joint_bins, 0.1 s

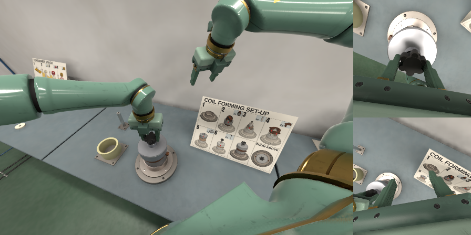R joints 145 61 -122 120 -114 97 -149, 439 -303 416, 41 -7 -91, -11 -99 3, 70. L joints 107 -3 -112 83 -97 83 -154, 420 -67 221, 0 0 -100, -50 -87 0, 50. Torso joints 436. Base. Camera 111 -36 618, 65 -31 -69, -44 -90 0

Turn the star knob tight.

128 128 128 128 128 128 128 163 128 128 128 128 128 128 129 167 128 128 128 128
